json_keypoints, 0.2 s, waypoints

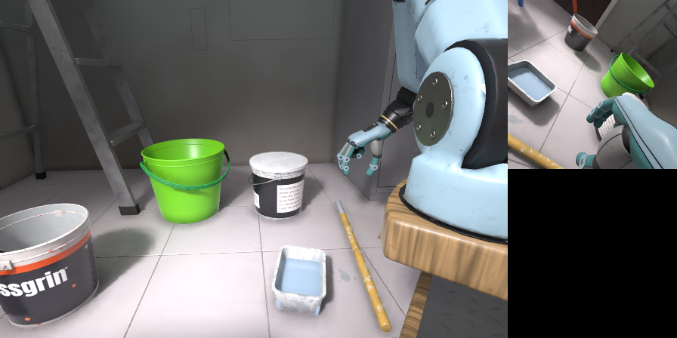R 587 -474 241, 7 5 -100, 83 55 9, 48, tips 15 15 124, 24 78 126, 6 78 125, -10 40 67, -21 39 59. Camera 354 292 517, 59 -74 -34, -79 -62 -2
{"arm": {"points": [578.1, -479.7, 360.8, 558.6, -492.2, 238.2, 615.3, -455.0, 244.4], "thumb": [14.9, 15.1, 124.2], "index": [23.6, 78.3, 125.6], "middle": [5.8, 78.2, 125.4], "ring": [-9.8, 40.2, 66.6], "little": [-21.1, 39.2, 59.4]}}

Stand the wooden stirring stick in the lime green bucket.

{"arm": {"points": [565.4, -464.6, 298.0, 541.7, -479.5, 176.4, 599.4, -443.1, 179.9], "thumb": [14.8, 15.1, 124.1], "index": [23.5, 78.1, 125.5], "middle": [5.9, 78.6, 125.4], "ring": [-9.9, 40.3, 66.1], "little": [-21.6, 39.2, 59.0]}}
